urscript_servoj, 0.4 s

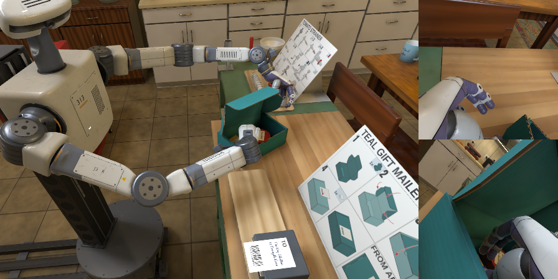R joints 63 5 -60 50 110 -57 -75, 632 128 44, 7 45 -89, -7 89 45, 15, tips 15 32 124, 24 63 125, 6 63 125, -10 40 66, -22 39 60. L joints 78 38 -69 47 99 -54 35, 770 280 130, 3 -71 -70, -94 -26 23, 39, tips 14 -21 125, 23 -74 125, 6 -74 125, -10 -40 66, -22 -39 60. Torso joints 638. Base. Camera 621 -670 763, -12 74 -66, 99 13 -4
servoj([1.1040, 0.0800, -1.0472, 0.8686, 1.9123, -0.9951, -1.3105]) # right
rq_move(214) # right
set_thumb([0.015, 0.032, 0.124]) # right
set_index([0.024, 0.063, 0.125]) # right
set_middle([0.006, 0.063, 0.125]) # right
set_ring([-0.010, 0.040, 0.066]) # right
set_little([-0.022, 0.039, 0.060]) # right
servoj([1.3582, 0.6681, -1.2020, 0.8273, 1.7216, -0.9441, 0.6093]) # left
rq_move(153) # left
set_thumb([0.014, -0.021, 0.125]) # left
set_index([0.023, -0.074, 0.125]) # left
set_middle([0.006, -0.074, 0.125]) # left
set_ring([-0.010, -0.040, 0.066]) # left
set_little([-0.022, -0.039, 0.060]) # left
set_torso([0.638])
set_base([0.000, 0.000, 0.0000])

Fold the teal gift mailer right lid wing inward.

servoj([1.0950, 0.0712, -1.0471, 0.8434, 1.9133, -0.9979, -1.3297]) # right
rq_move(171) # right
set_thumb([0.016, 0.016, 0.127]) # right
set_little([-0.021, 0.039, 0.060]) # right
servoj([1.3933, 0.6357, -1.2147, 0.8085, 1.8301, -1.1068, 0.4638]) # left
rq_move(149) # left
set_thumb([0.018, -0.019, 0.124]) # left
set_little([-0.021, -0.039, 0.059]) # left
set_torso([0.636])
set_base([0.000, 0.000, 0.0001])
